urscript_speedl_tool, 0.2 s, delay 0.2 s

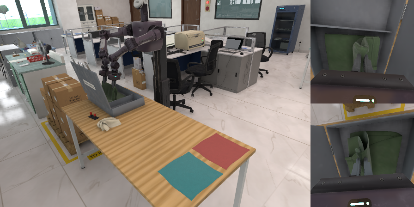R -563 696 1956, -19 97 -15, 75 24 62, 8. L -444 697 1816, -18 97 -15, -75 -24 -62, 8. Base. Camera 1674, -2 44 90, 100 5 0

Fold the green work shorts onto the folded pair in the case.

speedl(in_tool([0.002, 0.080, 0.043, 0.03, 0.00, 0.00]), a=5) # right
rq_move(240) # right
speedl(in_tool([0.001, -0.086, 0.042, -0.03, 0.00, 0.00]), a=5) # left
rq_move(239) # left
set_base([0.000, 0.000, 0.00])
